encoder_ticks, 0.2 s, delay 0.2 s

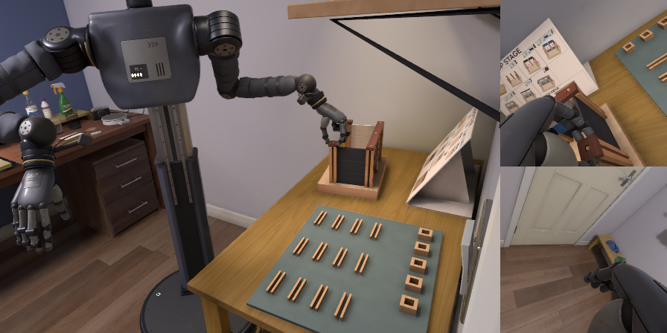R joints 55 58 -79 123 30 -71 73, 483 -208 253, 0 0 -100, 100 0 0, 96, tips 15 -12 123, 21 106 124, 4 106 125, -13 107 122, -28 104 102. L joints -52 -1 69 122 45 -58 5, 55 575 201, 0 0 -100, -54 -84 0, 26, tips 14 -25 125, 24 -66 126, 6 -67 126, -10 -40 66, -22 -39 60. Torso joints 853. Base. Camera 1176 178 664, -90 7 -42, 12 99 -9
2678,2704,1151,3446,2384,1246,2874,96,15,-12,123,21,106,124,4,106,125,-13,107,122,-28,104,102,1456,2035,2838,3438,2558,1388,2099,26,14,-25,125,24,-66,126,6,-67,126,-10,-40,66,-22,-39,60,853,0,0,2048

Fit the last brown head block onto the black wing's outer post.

2678,2704,1151,3446,2384,1246,2874,96,15,-12,123,21,106,124,4,106,125,-13,107,122,-28,104,102,1456,2035,2838,3438,2559,1388,2099,9,18,-49,118,22,-53,122,6,-59,121,-10,-41,61,-20,-40,55,853,0,0,2048
